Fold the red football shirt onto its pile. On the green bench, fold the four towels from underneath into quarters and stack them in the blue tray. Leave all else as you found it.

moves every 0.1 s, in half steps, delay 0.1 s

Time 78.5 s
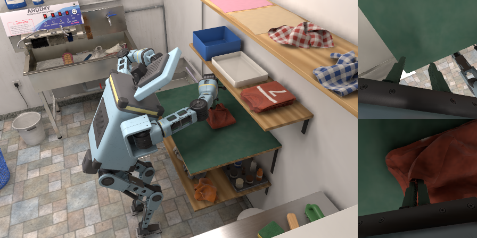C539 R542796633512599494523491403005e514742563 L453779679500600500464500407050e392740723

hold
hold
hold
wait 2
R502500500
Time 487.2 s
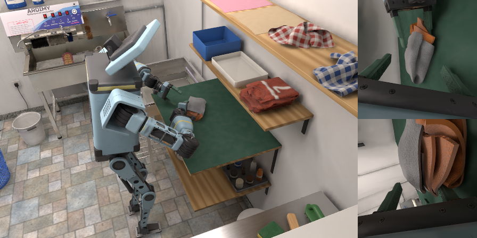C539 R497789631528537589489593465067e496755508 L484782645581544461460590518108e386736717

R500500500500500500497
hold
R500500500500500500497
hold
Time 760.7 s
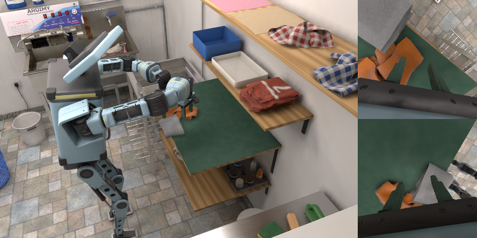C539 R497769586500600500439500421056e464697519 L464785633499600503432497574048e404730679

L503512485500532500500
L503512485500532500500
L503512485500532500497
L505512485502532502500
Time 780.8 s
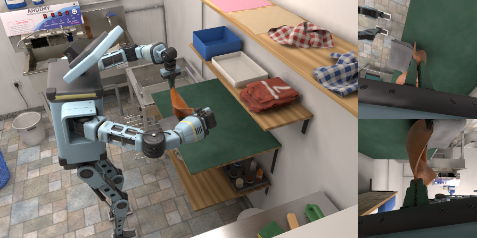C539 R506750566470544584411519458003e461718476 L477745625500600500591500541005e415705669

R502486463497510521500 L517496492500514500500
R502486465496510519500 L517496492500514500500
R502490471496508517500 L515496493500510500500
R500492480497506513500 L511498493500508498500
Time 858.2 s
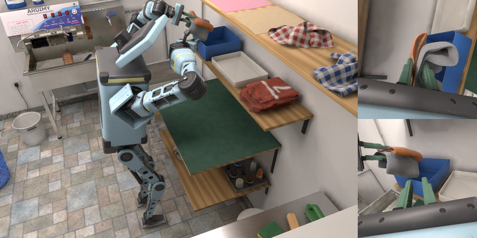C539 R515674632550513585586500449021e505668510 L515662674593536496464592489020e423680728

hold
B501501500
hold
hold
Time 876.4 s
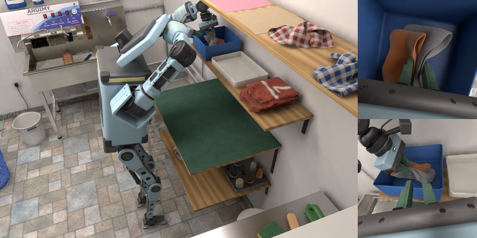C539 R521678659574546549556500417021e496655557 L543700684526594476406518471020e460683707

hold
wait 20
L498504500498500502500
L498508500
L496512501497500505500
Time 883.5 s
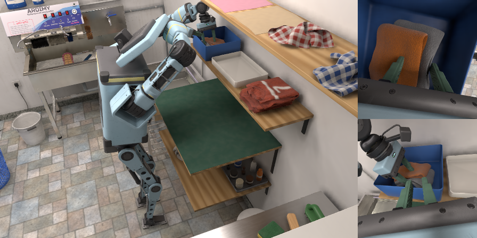C539 R521678659574546549556500417021e496655557 L537703684518595473405509471057e459684709

L500482500503500493500
L502478502503500487500
L505474503504500483500
L505478505506500480500
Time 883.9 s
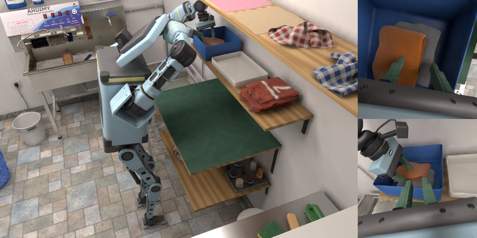C539 R521678659574546549556500417021e496655557 L537700684522594475406515471057e457683710

L507482503506500480500
L507484503506500480500
L507484503506500480500
L507486503508500480500
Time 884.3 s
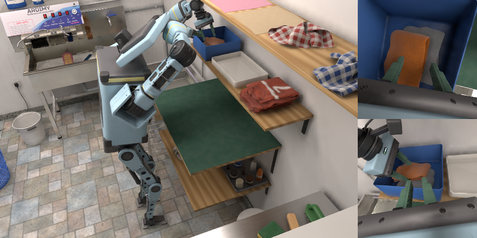C539 R521678659574546549556500417021e496655557 L538695684536591479409530472057e453682714

L505486505508500480500
L505486503505500478500e478498519
L505486503505500478497
L502484502506500480500
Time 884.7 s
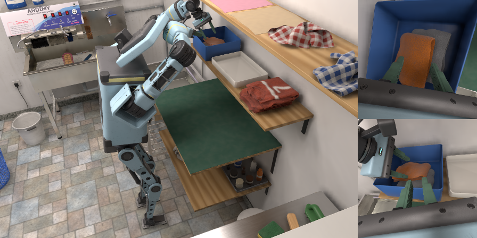C539 R521678659574546549556500417021e496655557 L539692685550585483415545473057e449683718

L500478500506500480500
L498482498506500480500
L498484498506500480497
L500482500506500480500
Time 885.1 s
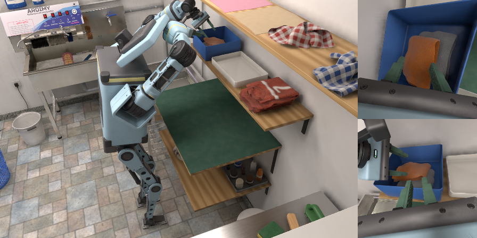C539 R521678659574546549556500417021e496655557 L539688685562577487423558476054e445683721

L500482500506500480500
L500486500506500482500
L498490500504500489500
L500494498501502494500
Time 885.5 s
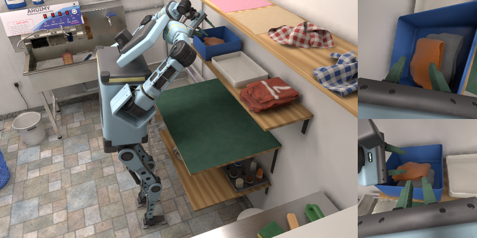C539 R521678659574546549556500417021e496655557 L539685685573568491432570479051e441685724

L500498500
R500500500 L500500500500500500500
L500500500
R500500498
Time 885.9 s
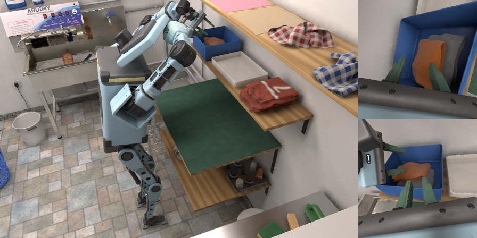C539 R521678659574546549556500417021e496655557 L539684685575566490434572479051e440685724

R498500490 L494496499502500498500
R494500481 L483490498503500495500
R489500470e512504473 L472480494502500491500
R488500464 L467476491504500489500
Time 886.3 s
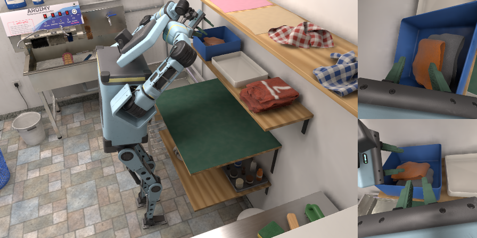C539 R521678657574546549556500417021e496655555 L538683685576565491435573480051e439685725

R492500475 L465474491504500489500
L468480493504500491500
L479486499503500493500
hold
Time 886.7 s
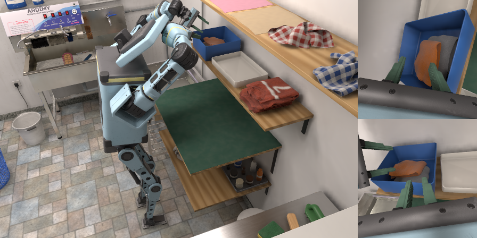C539 R519678652574545549556500417021e498655551 L530678683581559493441579482051e433684728

L500500500
hold
hold
hold
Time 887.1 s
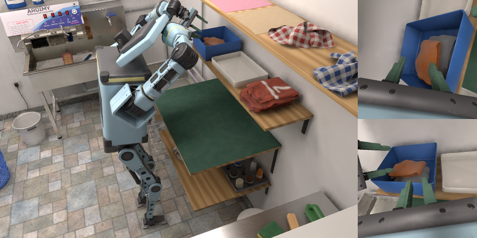C539 R519678652574546549556500417021e498655551 L529677683581558493442580482051e433684728

hold
R500500502
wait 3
B497500500
B488500500
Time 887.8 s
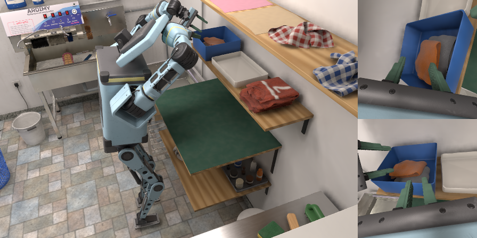C539 R519678653574546549556500417021e498655551 L529677683581558493442580482051e433684728

R496498499 B475500501
B462500502
B451499502
B444499502
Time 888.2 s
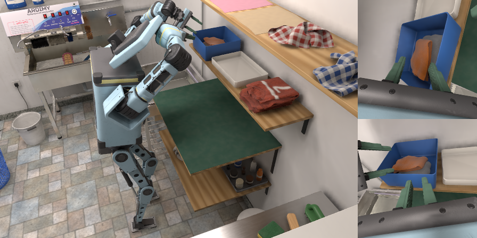C539 R508678650574546550556500417021e489655549 L518677680581558493442579482051e423684725

R498500498 B439499502
B437500502
B438500502
B443499502
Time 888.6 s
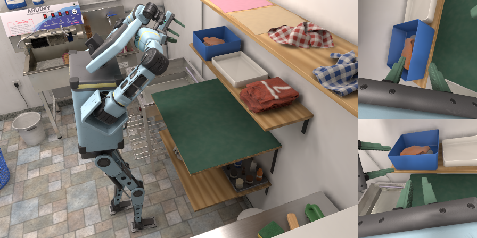C539 R481678642574546550556500417021e464655542 L492677673581558494442579482051e398684718

B450499501
R506502499500500502500 B460500501
B471500501
B484500501
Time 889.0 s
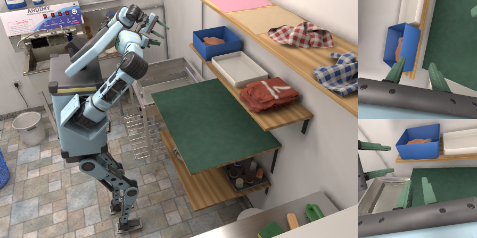C539 R460678636573546550557500418021e443655535 L471677666582557494443580482051e376684711

hold
R509502502
hold
hold
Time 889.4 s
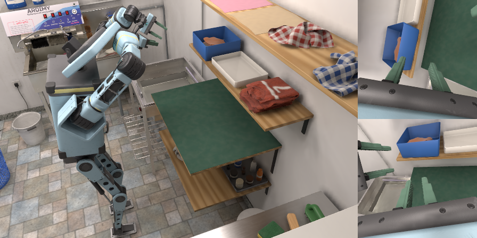C539 R459678636573546550557500418021e439655534 L470677666581558494442580481051e372684710

hold
hold
hold
hold
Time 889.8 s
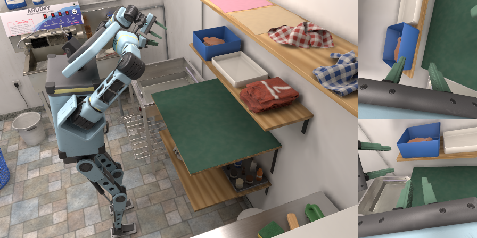C539 R459678635573546551557500418021e440655534 L469677666582558494442580482051e372684710

hold
hold
R505512487497502503500 L496520501501498504500
R514526472492506508506 L494544501501496512500
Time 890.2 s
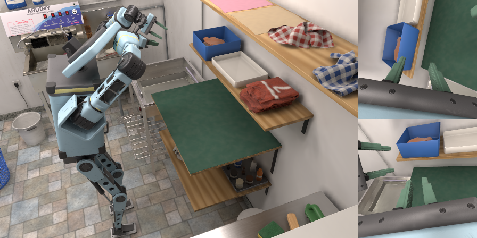C539 R459678635573546550557500418021e440655534 L469677666581558494442579481051e372684710

R523542456489508513500 L494572501500494518500
R528552444485510516509 L492588502501494522500
R531558440483510516500 L488596503501494524500
R530556440483512516505 L486594501501492524500e504514501
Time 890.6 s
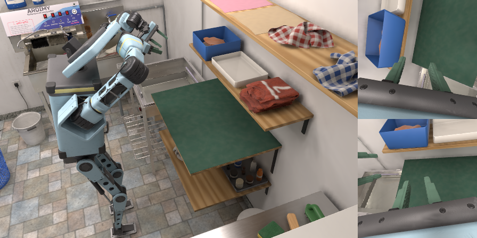C539 R464688625571557541552497414030e443658529 L467693667573569498432571479051e372688711

R527556439483512516500 L484594502504492526500e506512501
R527554439481512517504 L482592500501492524500e508516500
R529558438482512518500 L477594497495486522500e505522503
R527552437484510518500 L470588496490480519500
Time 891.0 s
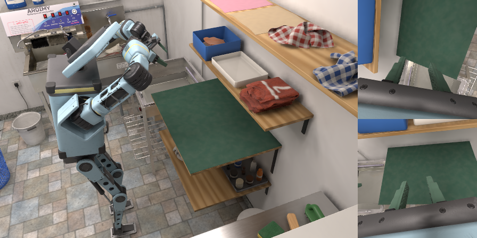C539 R470700612566571527545492411039e447662522 L464714667559581503422558475051e374692711

R522552436489508517500 L464586496487478517500
R520550434493508516503e513522450 L462586494487478515500
R518550432497508515500e510522444 L459586493487478515500
R516548433499508515500 L459584491487476515500
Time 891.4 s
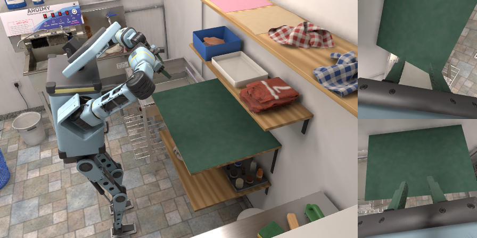C539 R475711598558580517540491409042e450667513 L456733666548588504422545457051e372697713

R514548433499506515500 L461584492485476516500
R514546433499506515504 L461584492485478516500
R516548433499506515500 L459586491487478517500
R515548431499506515500 L459584491487476517500e493524504
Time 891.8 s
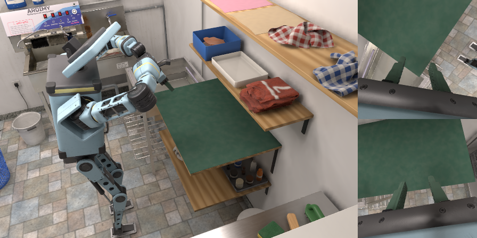C539 R478721583550586515536495407046e452673500 L447751664537593502426531440051e370704714

R515548431498506517500 L461580490487476515500
R514544433498506517503 L460576488489474513500
R514546433499508515500 L459574489492472512500
R514544435499508513500e486526448 L460568488494470510500
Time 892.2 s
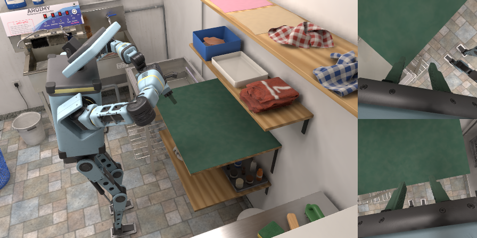C539 R480732568540591512533498406049e451681487 L438769662526596500437517424051e369710715

R510536446498504511500e486518458 L460566488495468507500
R508526461500502508500 L460564488495466507500
R504516481499502506500 L460566488496466509500
L462564488496468509500
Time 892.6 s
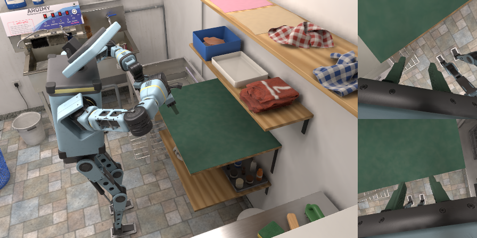C539 R482739558533594510530500404049e449686477 L430783659520598503457511411051e368717715

L464568488495468507500e505528493
L471572488495466505500
L483576489497468497500
L492578492499472488500
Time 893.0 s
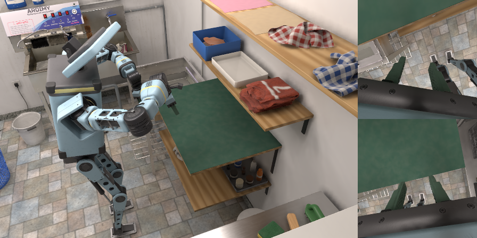C539 R482739558532594510529500404049e448687477 L423799657515599504480507402051e369724713

L499564494499478486500
L503546497499484488500
L502524500501490494500
L500508498
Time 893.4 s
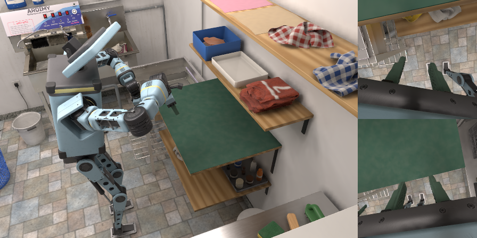C539 R482739558533594510529500404049e448687477 L422811656523597507495508400051e368733711

hold
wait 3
L502498502
hold
hold
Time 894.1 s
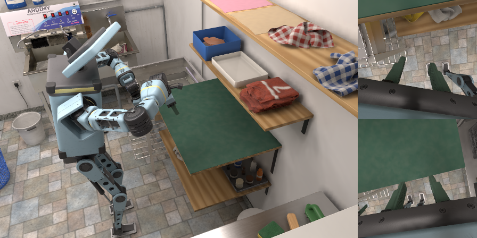C539 R482739558532594510529500404049e448687477 L422811656523597507496508400051e368733711

hold
R500506500e504510499 L498506500
R500520500500500502500e514536499 L496518499498500500500e494528501
R502536500e526564498 L493532497498500502500e489556505
R502546500498500502500e533582499 L496542499498500502500e491576506
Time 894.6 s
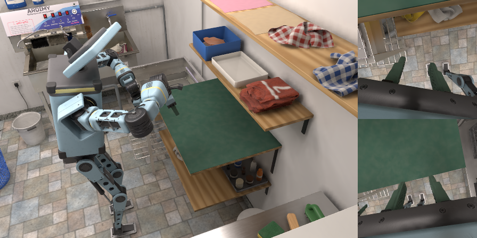C539 R482741558532594510529500404049e450690477 L422813656523597507496508400051e367736711

R500550500e533590501 L498548500e491584506
R498554500e529594502 L500552502e490586502
R500548500e525586501 L502550500e492580500
R500542500500500500500e521576503 L502544500e494572501
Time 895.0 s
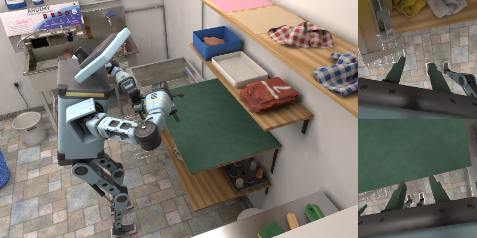C539 R483753558531595509529500404049e457709477 L421824655521598506496507400051e365753712

R500542500e519572504 L502542502e494568501
R498540500e515568505 L502540502e496564501
R498538500e515566505 L502540502e496562499
R500536500e513562503 L502538502e496560499
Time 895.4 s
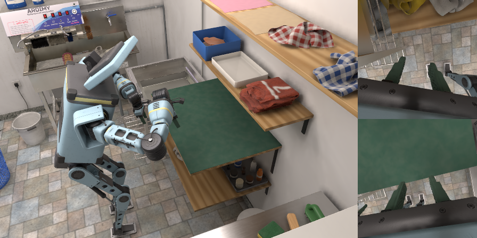C539 R483763558531595509529500404049e461725477 L421834655521598506495507400051e364769713

R500536500e511562504 L500538502502500500500e494560499
R500538500502500498500e512562506 L502538500502500498500e493560497
R500540502e510564506 L502540500e493560495
R500538500e510560508 L502538500e493558495
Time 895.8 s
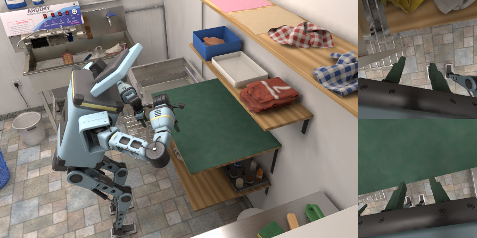C539 R483771558532594510529500404049e463739478 L422843655522597507495508400051e362782712

R498538500e510560508 L502538502e490558494
R498538500e510562508 L502538502e490558492
R500530500e510558510 L502532502502500498500e490556492
R500520500500500498500e509550512 L502522500e492550492
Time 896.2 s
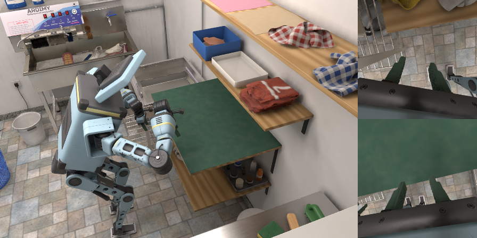C539 R482779558532594510529500404049e465753480 L422851656522597507495508400051e361794711

Re507534511 L502510500e492534492
Le492516494
hold
hold
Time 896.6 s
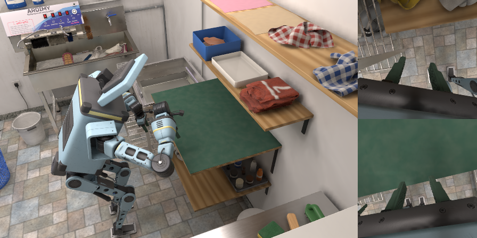C539 R482781558533594510529500404049e467760482 L423854656523597507495508400051e359802709

L500502500
L502502500500500500508
L513506505499496496500
L529510510499492488520
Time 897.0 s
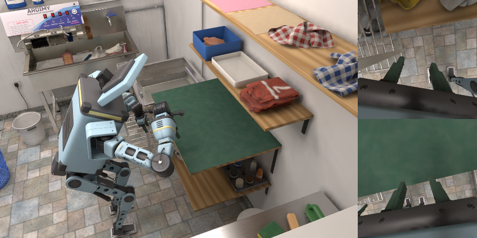C539 R482781558533594510529500404049e467760482 L423854656523597507496508400059e359802709

L551516515500488482500
L568522520501486475519
L575524522502484471500
L575524524502482471511
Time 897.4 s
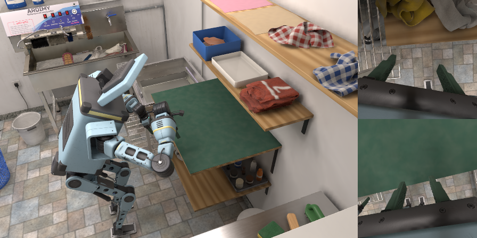C539 R482781558533594510529500404049e467760482 L435858659537592510506508401092e359804708

L564520520501484475500e509518486
L547514516500490482500
L526508508502494489500
L511502502501498496500
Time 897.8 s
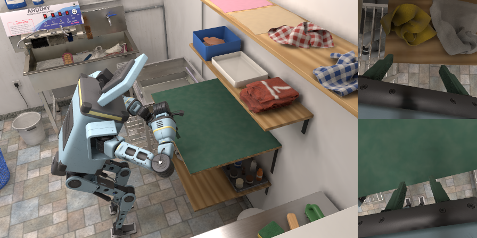C539 R482781558533594510529500404049e467760482 L447862663550585515517507402100e361808704

hold
hold
hold
Le489512488
Le475530473
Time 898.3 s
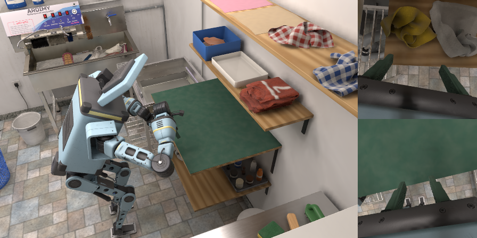C539 R482781558533594510529500404049e467760482 L448862663551585515518507402100e361809704

Le469540462
L500502502e470542458
L500500502e471542453
Le472542447
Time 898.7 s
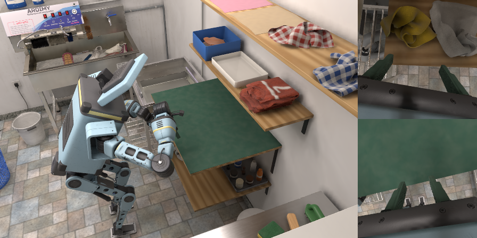C539 R482782558533594510529500404049e467760482 L448862663551585515517507402100e355816697

Le473540443
L500500502e476538438
Le479538433
Le481536433
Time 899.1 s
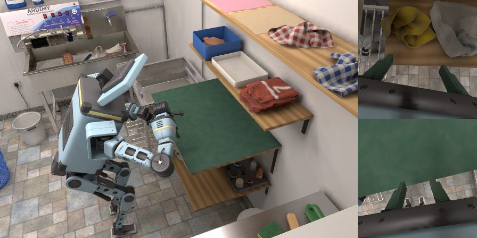C539 R482781558533594510529500404049e467760482 L448862663551585515517507402100e349825685

L498500500e487522452
Le496508480
hold
hold
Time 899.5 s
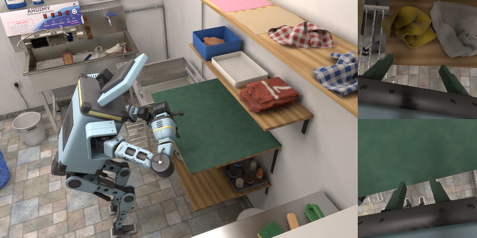C539 R482781558533594510529500404049e467760482 L448862663551585515517507402100e347830675

hold
L506510499502502500496
L514522497504504501488
L521534493506508501500
